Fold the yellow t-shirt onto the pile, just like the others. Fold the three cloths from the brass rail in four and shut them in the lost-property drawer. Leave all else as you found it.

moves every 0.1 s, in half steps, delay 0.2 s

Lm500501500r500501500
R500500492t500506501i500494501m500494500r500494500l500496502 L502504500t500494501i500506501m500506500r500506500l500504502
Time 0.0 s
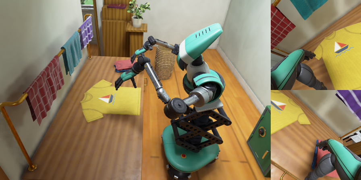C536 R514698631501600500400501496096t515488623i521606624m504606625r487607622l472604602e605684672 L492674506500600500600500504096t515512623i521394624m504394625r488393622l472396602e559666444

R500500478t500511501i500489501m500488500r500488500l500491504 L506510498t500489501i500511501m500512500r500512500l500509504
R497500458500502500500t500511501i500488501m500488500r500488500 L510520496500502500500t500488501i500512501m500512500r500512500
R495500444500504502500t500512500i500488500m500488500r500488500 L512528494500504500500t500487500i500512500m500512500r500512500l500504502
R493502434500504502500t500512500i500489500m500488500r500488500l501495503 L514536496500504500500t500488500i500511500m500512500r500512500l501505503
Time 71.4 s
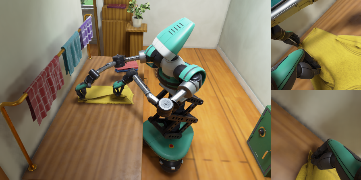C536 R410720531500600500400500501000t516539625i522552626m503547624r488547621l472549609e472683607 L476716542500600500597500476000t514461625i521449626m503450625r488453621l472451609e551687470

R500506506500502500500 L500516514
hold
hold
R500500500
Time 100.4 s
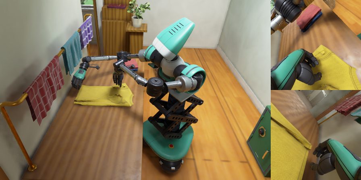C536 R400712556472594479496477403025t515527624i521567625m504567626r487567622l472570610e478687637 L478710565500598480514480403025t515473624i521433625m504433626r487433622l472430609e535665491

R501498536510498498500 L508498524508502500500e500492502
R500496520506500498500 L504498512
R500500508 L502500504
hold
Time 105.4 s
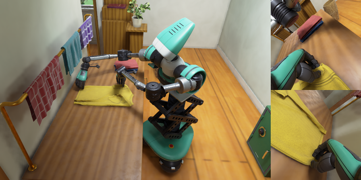C536 R401726573479598499497498400008t515534625i521558626m504556626r487555622l472558610e479686640 L482724583500600500510500400006t515466625i521446626m504443625r487444622l472440609e534675495

Rt500506500i500492498m500493499r500495500l500494500 Lt500492499i500507498m500506500r500506499l500505500
Rt501507499r500496500 Lt500497499i500504499m500507499l500505500
Rt501507499i500497499m500498499 L500508498500500500500t501491497i499506498m500504498l500505500
Rt502516495i499491497m501496498 Lt502479492i499512495m501506496
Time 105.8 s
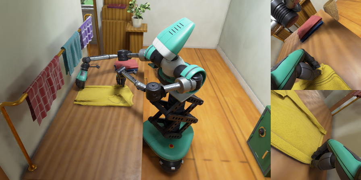C536 R401726572479598499496498400000t514537626i521551626m503549626r487549622l472551610e479686640 L482724583500600500510500400001t515464626i521448626m504447627r487451622l472447609e534675494

Rt503526489i498485494m501493496 Lt503468487i498517493m501509495
Rt504534484i497481491m501490495 Lt504465484i498519491
Lm501510495
R500506502 L500504500i497520491
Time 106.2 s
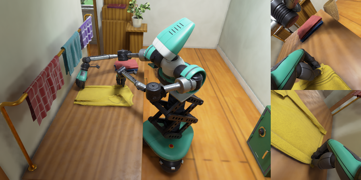C536 R401726572479598499496498400000t514540625i524550625m503548625r487547622l472549610e479686640 L482724583499600500510500400000t515462625i523448626m504449626r487452621l472451609e534675494

R498500502 L498498498
R498494500i496481491 L498488498t505468485m501509495
R498486498 L500478496
R500478496502500502500 L502470492502500500500
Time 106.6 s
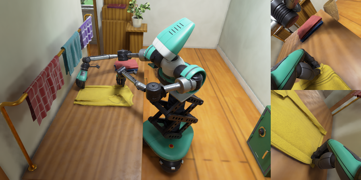C536 R401726572480598499497499400000t513542624i523550626m502547626r487547622l472549610e479686640 L482724582500600500510500400000t514461625i521447626m504449626r487452621l472451609e534675494

R502476492506500502500 L500466486506500500500
R502480490510500502500 L500466480510502500500e510496476
R500484486512500502500 L500470474512504500500e514500472
R500486486512500502500 L500472470514504500500
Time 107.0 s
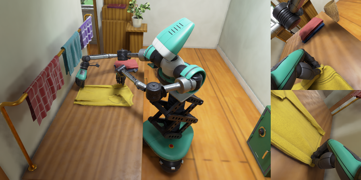C536 R401722571479598502497501400000t513542624i523550626m502547626r487547622l472549610e478684638 L482718580500600503510503401000t514461625i521447627m504449626r487452621l472451609e535674491

R500486484512500502500 L502474468514502500500
R500490484514500502500 L502478466512502502500
R500488482514500502500 L501484464512504502500
R500490482512500502500 L499486464512506500500
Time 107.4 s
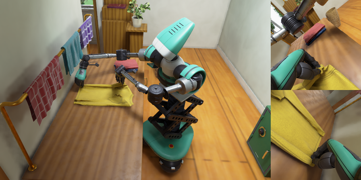C536 R400719569478597510497510401000t513542624i523550626m502547626r487547622l472549610e476682634 L482712575499599512508512401000t514460625i521447627m504449626r487452621l472451609e539675484

R500492482512500504500 L499488462512506500500
R500494482512500504500 L501488462512506502500
R500496480512500502500 L501492460512504502500
R500496478512500502500 L501498462512506502500
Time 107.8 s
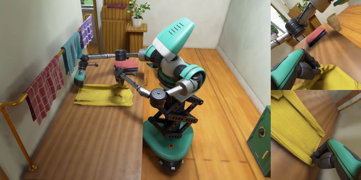C536 R400717566476595519497519402000t513542624i523550626m502547626r487547622l472549610e474680629 L481709567499598520504520402000t514460625i521447627m504449626r487452621l472451609e542679479

R502500478514498502500 L501504462514506502500
R502504478516498504500 L499510462514508502500e520524482
R500506478516500504500 L501516462514508502500e518526484
R500508478514500504500 L501520464514508504500e518528488
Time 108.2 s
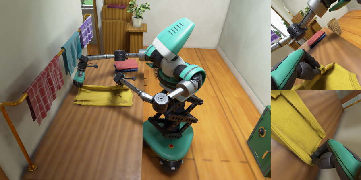C536 R400717562475593528497528404000t513542624i523550626m502547626r487547622l472549610e472679623 L482709560498595530499530405000t515460625i522446627m504449626r487452621l472451609e546684475

R500508478514500504500 L500522466516508504500
R500510480514498504500 L500522470514508504500
R500512482514498502500 L502526474512506502500
R500512484512498502500 L502524478510506502500
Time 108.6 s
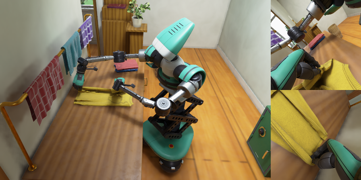C536 R400718557472589537496538407000t513542624i523550626m502547626r487547622l472549610e472678616 L481713553498592540493540408000t515460625i522446627m504449626r487452621l472451609e550691473

R500510486508500502500 L500520484508504502500
R502508490506500502500 L500514490506502502500
hold
hold
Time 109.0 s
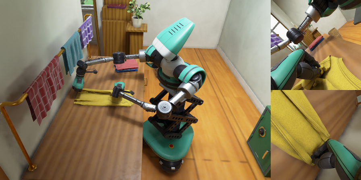C536 R400721555471585544496545411000t513542624i523550626m502547626r487547622l472549610e472678611 L481717549499589546489546412000t515460625i522446627m504449626r487452621l472451609e552695473

hold
hold
R500500500
hold
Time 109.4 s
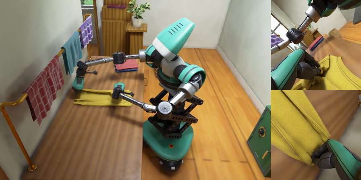C536 R400721554471585544496545411000t513542624i523550626m502547626r487547622l472549610e472678610 L481718549498588547489546412000t515460625i522446627m504449626r487452621l472451609e552695473

hold
hold
hold
hold
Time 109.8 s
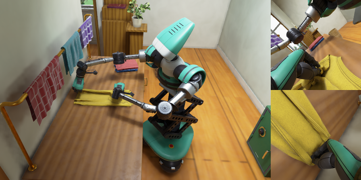C536 R400721554471585544496545411000t513542624i523550626m502547626r487547622l472549610e472678610 L481718549498588547489546412000t515460625i522446627m504449626r487452621l472451609e552695473

R500500500 L502500498
R500500498 L502500494
R500502496502500500500 L502502492
R500502496 L502504490
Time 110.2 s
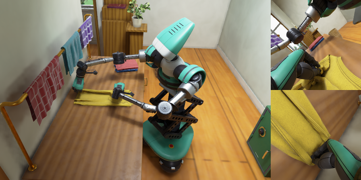C536 R399721554471585544496545411000t513542624i523550626m502547626r487547622l472549610e472678610 L481718548498588547489546412000t515460625i522446627m504449626r487452621l472451609e552695472

R500502496502500500500 L502504488
R498502496502500500500 L500504486
R498502494504500500500 L500504486
L502504488
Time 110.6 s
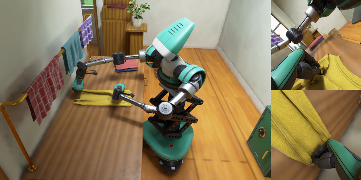C536 R399722553471584545496546412000t513542624i523550626m502547626r487547622l472549610e472677608 L482718546498588547489546412000t515460625i522446627m504449626r487452621l472451609e553695472

R500500496 L502502490
R500500498 L502502494
hold
hold
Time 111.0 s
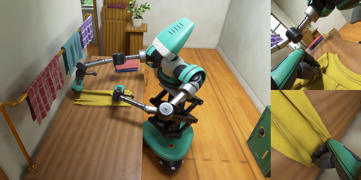C536 R399722552471584547497548412000t513542624i523550626m502547626r487547622l472549610e472677606 L482719544498588547489546412000t515460625i522446627m504449626r487452621l472451609e553696471

hold
Rt505529486i496482492 Lt504470486i498521491
Rt504518492i498492497m502499498r500506501l499505500 L500498500t503481491i499512495m501502497r500495501l499495501
Rt502498498i499507500m501512500r500513501l499513500 Lt501501498i500495500m500490500r500490501l499486501
Rt501484500i500517500m501517500r500515500l499521500 Lt501514500i500492498m500484500r500479502l500481500
Rt501481501i499516500m501513500r500515499l501514500 Lt500516500i499486499m500485500r500485500l501485500
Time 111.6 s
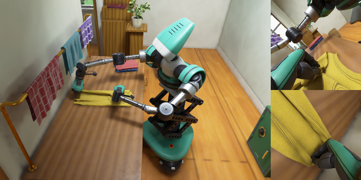C536 R399722552471584547496548412000t514543623i522552626m503551625r487553622l472555610e472677606 L482719544498588547489546412000t515459624i522445627m504446625r487448622l471445610e553696471

Ri499513499m501511500 Lt500514501i500488499m500492500r500491499l501492499
Rt500495500i499505500m500506500l501502499 Lt500505500i500494500
Ri499501500m500503500
Lt500499500
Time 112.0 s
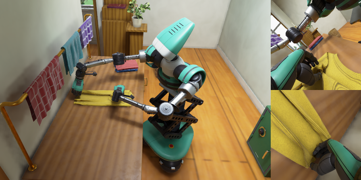C536 R399722552471584547496548412028t515525624i521568625m504567625r487568621l472569609e472677606 L482719544498588547489546412029t515475624i521431625m504432625r487432622l472430609e553696471

R502498498i500499500l500501500 L500498498
hold
L502498496
R500498498
L502498496
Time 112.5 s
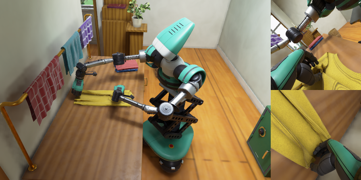C536 R399722552471584547496548412028t515525624i521568626m504568625r487568621l472570609e472677606 L482719543498588547489546412028t515474624i521432625m504432625r487432622l472430609e553696471

R502496498
R502498498 L500498496
hold
R500498498
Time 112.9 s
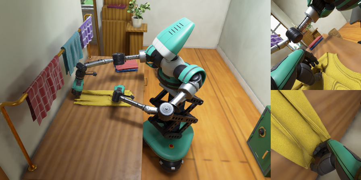C536 R399722552471584547496548412027t515525624i521568626m504568625r487568621l472570609e472677606 L482719543498588547489546412028t515474624i521432625m504432625r487432622l472430609e554696471

hold
hold
hold
R502482498496502500500 L500482496496496498500
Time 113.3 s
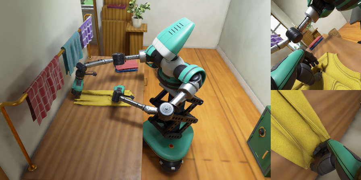C536 R399722551471584547496548412027t515525624i521568626m504568625r487568621l472570609e472677605 L482719542498588547489546412028t515474624i521432625m504432625r487432622l472430609e554696471

R504466494490504500500 L500466490490492496500e502470484
R506454488484506500500 L500456482486484492500e506458476
R508458484480508498500 L500460478484478490500e510458474
R508468480482512498500 L498470470486472490500e520466470
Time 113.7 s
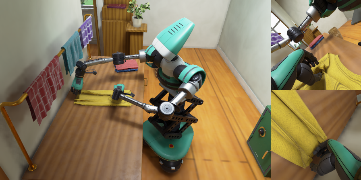C536 R400716550472586542494542410027t515525624i521568626m504568625r487568621l472570609e471676607 L482714540498591541496541409028t515474624i521432625m504432625r487432622l472430609e554691468

R508478478484514496500 L495480464488466492500
R510486474484514496500 L493488460490464492500
R510486472484514498500 L493490460492464492500
R512490474486514498500 L493490458492464492500
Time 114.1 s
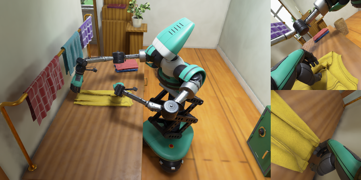C536 R401711545477591534487531406027t515525624i521568626m504568625r487568621l472570609e471675608 L480709533496595532519532407028t515474624i521432625m504432625r487432622l472430609e559685462

R514490474486514496500 L491492456490464494500
R514492472486514496500 L489492452490464494500
R516490470486514498500e500500506 L487494450490462492500
R516492470486514498500 L487494448490462492500
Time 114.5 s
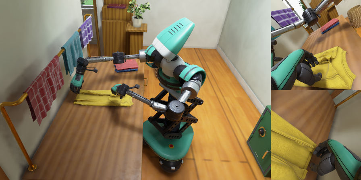C536 R404710539482595526478522405027t515525624i521568626m504568625r487568621l472570609e471676608 L478708524493597524543525413028t515474624i521432625m504432625r487432622l472430609e565681457

R518492470484514498500 L485494446490464492500e520466486
R518496472484514496500 L483494444490464492500
R518494470486514496500 L481496440490464492500
R520496468486514496500 L481498438490464494500
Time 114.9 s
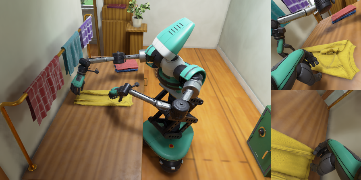C536 R408708532486597518468512406027t515525624i521568626m504568625r487568621l472570609e472677609 L475707513494598516566516427028t515474624i521432625m504432625r487432622l472430609e569674454

R522496466486514498500 L479496436490464494500
R522496466486514498500 L479496434490464492500
R522496466486514498500 L477498430490464492500
R521498464486512496500 L477498430490466492500e498474502
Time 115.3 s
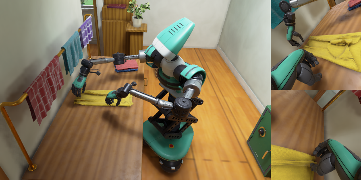C536 R412708525489599510459504409027t515525624i521568626m504568625r487568621l472570609e472679609 L471706499496600508583508445028t515474624i521432625m504432625r487432622l472430609e570670453

R522498468486512498500 L477500434490468494500
R520498472488510498500 L481498446492474496500
R514500482492508498500 L487500462494482496500
R508500488 L492498480496490498500
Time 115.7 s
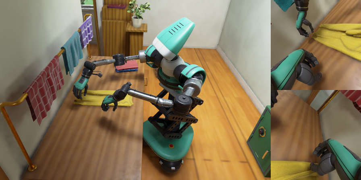C536 R416708518491600501451497413027t515525624i521568626m504568625r487568621l472570609e472681609 L466706486499600502594502465028t515474624i521432625m504432625r487432622l472430609e570666453

hold
hold
L502498500
B500500499
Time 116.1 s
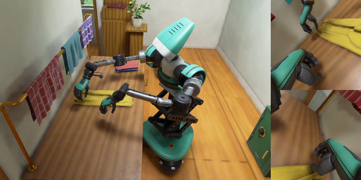C536 R417708516492600500450496414027t515525624i521568626m504568625r487568621l472570609e472682609 L465706483500600500595500469028t515474624i521432625m504432625r487432622l472430609e569666454

B501503493
L500500502 B502507480
R500498500 B504513465
B505517451
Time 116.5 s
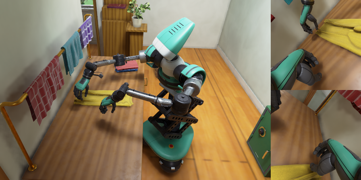C536 R416708520492600500448496415027t515525624i521568626m504568625r487568621l472570609e473682610 L463706485500600500594500467028t515474624i521432625m504432625r487432622l472430609e567666453

B507522439
B508524430
B509527425
B509527422
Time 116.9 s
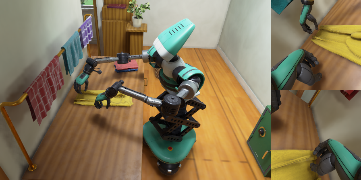C536 R411707540492600501435496424027t515525624i521568626m504568625r487568621l472570609e482682621 L452706499500600500588500452028t515474624i521432625m504432625r487432622l472430609e549666450

B509527422
B509526425
B508524432
B506521442
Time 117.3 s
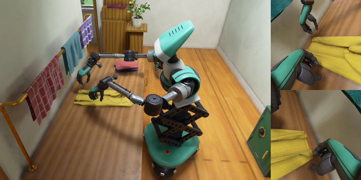C536 R409707569492600503420496440027t515525624i521568626m504568625r487568621l472570609e497682632 L441706520500600500575500434028t515474624i521432625m504432625r487432622l472430609e525666451

B505516454
B503511468
B502506482
hold
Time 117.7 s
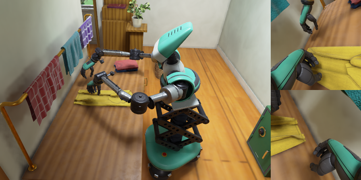C536 R412707587493600504413496452027t515525624i521568626m504568625r487568621l472570609e507682638 L436706534500600500565500424028t515474624i521432625m504432625r487432622l472430609e510666455

hold
hold
hold
R496500494t500498500i500502500m500502500r500502500l500502500 L490500496500496500500t500502500i500498500m500498500r500497500l500498500
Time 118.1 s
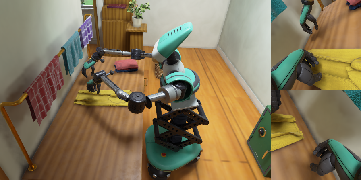C536 R412708589493600504412496453027t515525624i521568626m504568625r487568621l472570609e508682638 L436706535500600500565500424028t515474624i521432625m504432625r487432622l472430609e508666455

R492500488498502500500 L478500490502494500500
R488500482496504498500 L466500484504490500500l500498500
R486500478494504498500 L458500483504488500500
R484502470494504498500 L452502481504484500500
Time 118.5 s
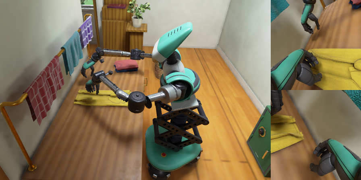C536 R411708587493600503411495454031t515524624i521570626m504570625r487570621l472572609e507681636 L432706533500600501567501426031t515476624i521430625m504430625r487429622l472428609e508666456

R482504468492504498500 L450504481504484500500
R481506464492504498500 L450504481506482500500
R483506464494504498500 L452504483506482500500
R485508464494504498500 L454506485504482500500
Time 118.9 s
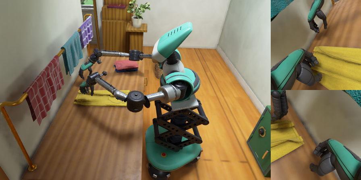C536 R407709580495600498410495457031t515523624i521570626m504570625r487570621l472572609e504681630 L422707530500600505575503434031t515476624i521430625m504430625r487429622l472428609e506667460

R487508462494506498500 L454508487504484500500e488498526
R487510462492506498500 L456510489506482500500
R487512460492506498500 L458510489506480500500
R489518460492506496500 L460518491506480500500
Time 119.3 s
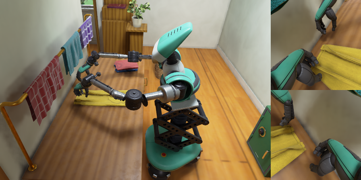C536 R404711573497600494408494460031t515523624i521570626m504570625r487570621l472572609e501681623 L412709527501600509583504444031t515476624i521430625m504430625r487429622l472428609e503668465

R491522458492506496500 L462524491506478500500
R491526460492506496500 L466528492506478498500
R493526462492506496500 L470528494506480498500
R496522468494504498500 L476526494504484500500
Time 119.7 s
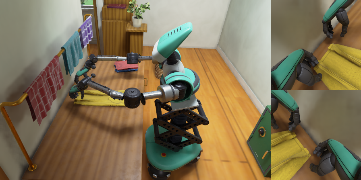C536 R402715564499599488407495464031t515523624i521570626m504570625r487570621l472572609e500682615 L404713526500599513590506458031t515476624i521430625m504430625r487429622l472428609e501670471

R498516476496504498500 L482520496502488500500
R500508486
hold
R500500500
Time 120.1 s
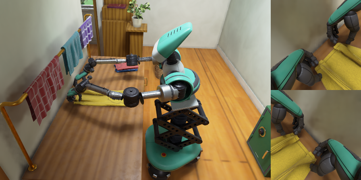C536 R401719559501599485406496467031t515523624i521570626m504570625r487570621l472572609e499683611 L400718525500599515594505466031t515476624i521430625m504430625r487429622l472428609e500672475

hold
L500500500
hold
R502500500 L500502500
R502512500 L500510502
R500524500 L500522502
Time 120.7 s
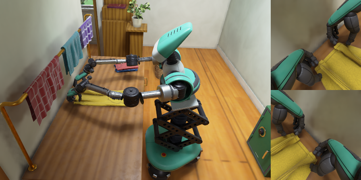C536 R401719559501599485406495467031t515523624i521570626m504570625r487570621l472572609e499683611 L400718525500599515594506466031t515476624i521430625m504430625r487429622l472428609e500672475

R500530500 L500528504
R500528498 L500526502
R500522498 L500520502
R500516500 L500514500
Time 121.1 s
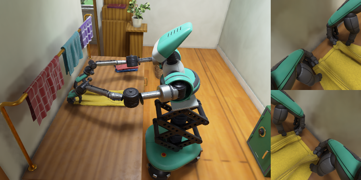C536 R401724559501599485406496467031t515523624i521570626m504570625r487570621l472572609e500685610 L400723526500599515594506466031t515476624i521430625m504430625r487429622l472428609e500674476

L500510500
hold
R500506500
L500508500500500500500
